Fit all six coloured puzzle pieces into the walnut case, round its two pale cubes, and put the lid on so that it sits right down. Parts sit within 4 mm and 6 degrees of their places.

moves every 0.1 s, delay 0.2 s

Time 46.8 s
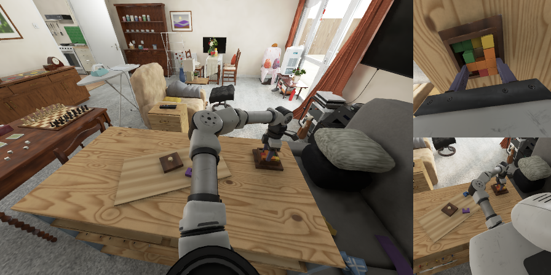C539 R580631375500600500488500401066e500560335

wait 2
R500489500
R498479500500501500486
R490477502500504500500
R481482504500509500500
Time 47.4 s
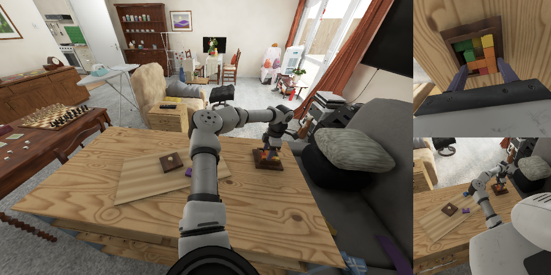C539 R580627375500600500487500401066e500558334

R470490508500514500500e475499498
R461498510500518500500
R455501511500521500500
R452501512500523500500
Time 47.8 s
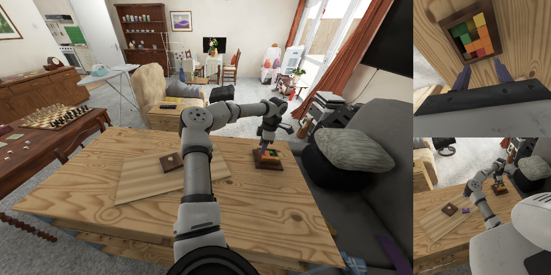C539 R568622379500600500468500405052e490557333

R451501512499523500500
R450501511499523500500
R450501512500523500500
R451501512500523500500
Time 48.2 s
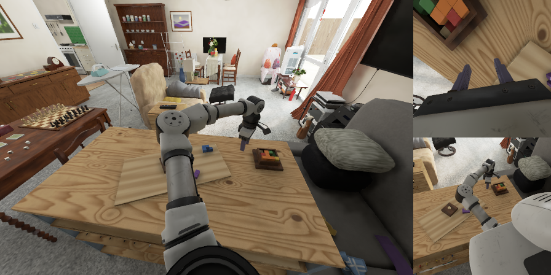C539 R546623384500600500437500422052e474558329

R452501512500523500500
R451501512500523500500
R450501512500523500500
R451501512500523500500
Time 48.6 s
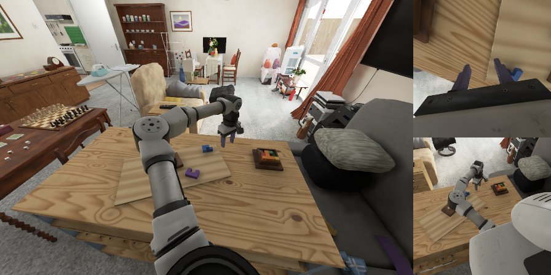C539 R525623389501600500414500448052e461560324

R455503511500521501500
R461506510500517501500
R472510507500510500500
R483513504500504500500
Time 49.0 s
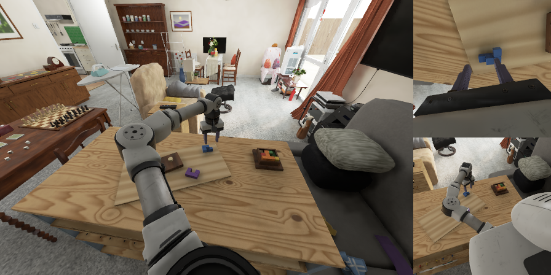C539 R505624394500600500403500477052e453563320

R492509502
R498503501500501500500
R500500500
hold
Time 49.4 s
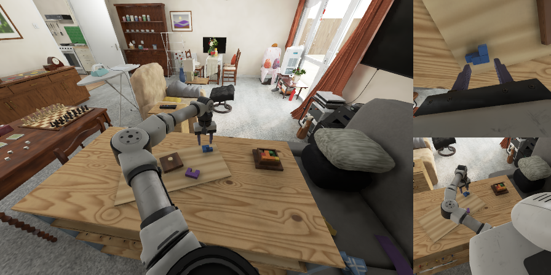C539 R500628396500600500402500481052e452565319

hold
hold
R502506500
R503512500500501500500
R502514500
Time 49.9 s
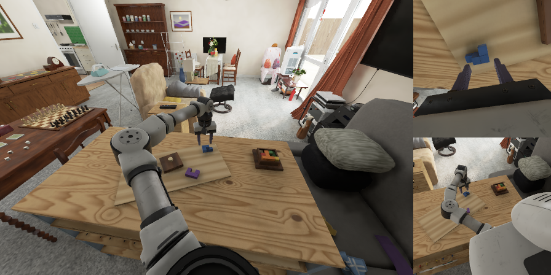C539 R500629396500600500402500481052e452565319

R500511500500500500481
R500507500
hold
R500501500
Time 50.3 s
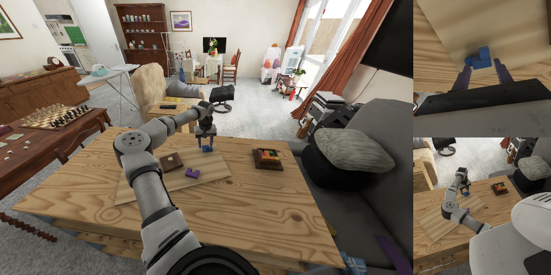C539 R501634395500600500402500482052e452568320

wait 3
R500501500500500500493
R500501500500500500504
hold
hold
R500489500
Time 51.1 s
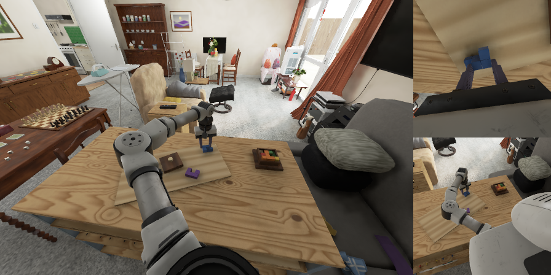C539 R501634396500600500402500482039e452568320

R500477500
R501466500
R504462499500501500500
R516471499500502500500
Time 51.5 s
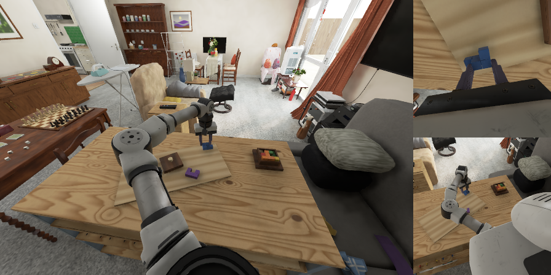C539 R501625395500600500402500482039e452564319

R530483497500503500500
R544494496500505500500
R554500495500506500500
R560503494500506500500
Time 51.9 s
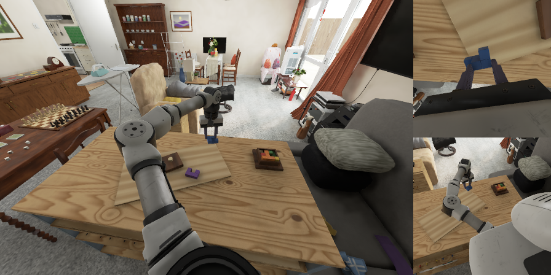C539 R513616394500600500401500487039e458559322

R562503493500507500500
R563503493500507500500
R564503494500507500500
R564503494500507500500
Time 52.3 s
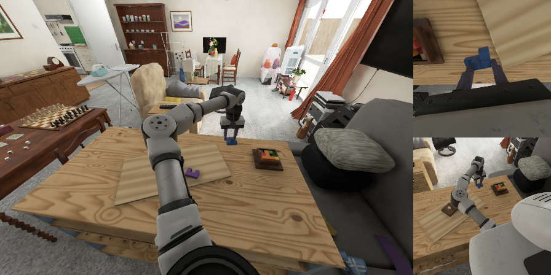C539 R540618391500600500400500497039e474560329

R563502494500507500500
R559502494501507499500
R554502494501506499500
R540502496501504500500
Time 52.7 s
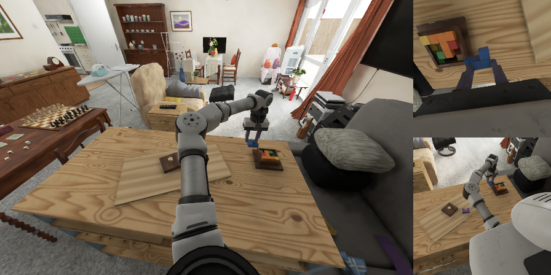C539 R568619388500600499400500508039e495561334

R526501497500503500500
R512500499
R504500500
hold
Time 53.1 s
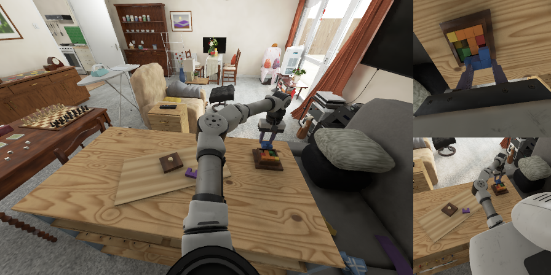C539 R580619387500600500401500512039e506563335

hold
R500502500
R500505500
R500509500
R499511500
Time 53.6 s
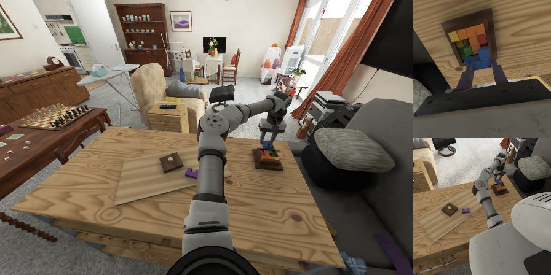C539 R580620387500600500401500512039e506563335

R499512500
R500513500
R501513500
R500513500
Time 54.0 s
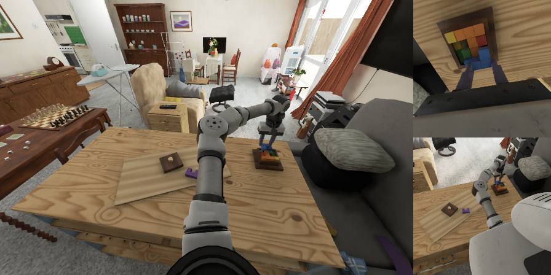C539 R580625387500600500401500512039e506566336

R500512500
R500511500
R500506500
R500502500
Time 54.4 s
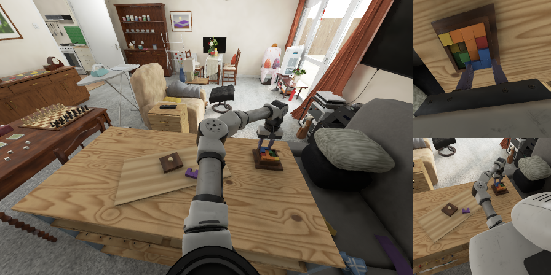C539 R580631387500600500401500512039e506568336

hold
hold
R500500500500500500510
R500500500500500500506
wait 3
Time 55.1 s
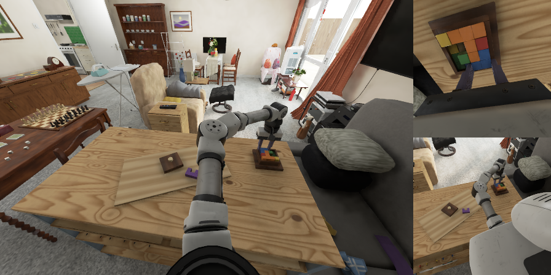C539 R580632387500600500401500512045e505568336

hold
hold
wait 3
R500489500
R498479499500500500527
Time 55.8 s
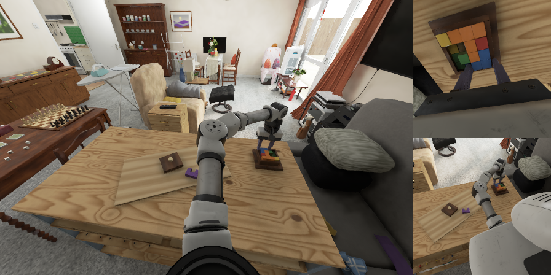C539 R580632387500600500401500512045e505568336

R488477496
R476482492500501500500
R463491487500502500500e458493496
R453497483500503500500e448496493
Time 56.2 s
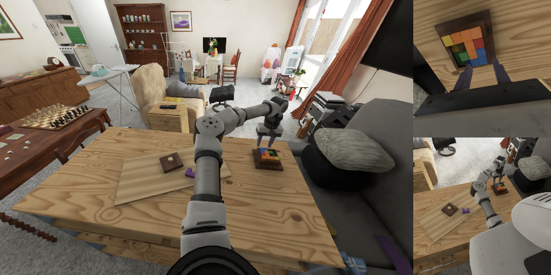C539 R575623385500600500401500513061e499563335

R445500480499503500500
R441501478499503500500
R439502478499504500500
R439501478499504500500
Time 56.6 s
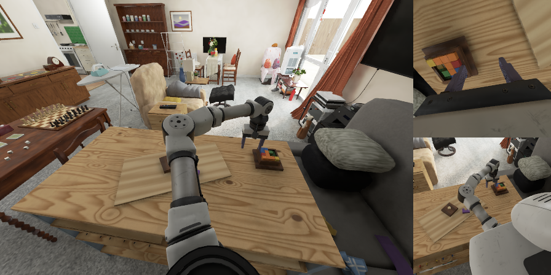C539 R552622377500600500401500517072e474561330

R439501478499503500500
R439501478499503500500
R439501478499504501500
R439501477499504501500
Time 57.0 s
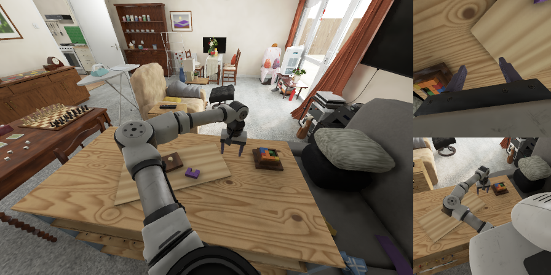C539 R526622368501600500403501522072e450560317

R439501477499503500500
R441502479500503500500e461506455
R447506481500503500500
R456511484499502500500
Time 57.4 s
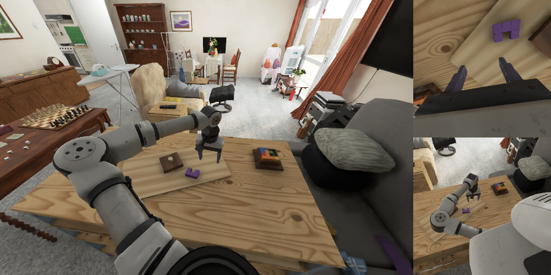C539 R499623358500600501404500528072e431560297

R471515489499501500500
R484516494
R493510498
hold
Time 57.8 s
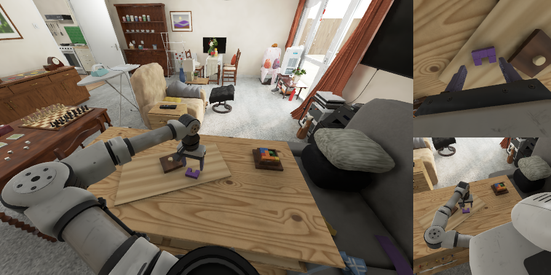C539 R485629353501600500404500530072e424564286

R500500500
hold
R500501500
R500508500500501500500
R500515500
R501517500
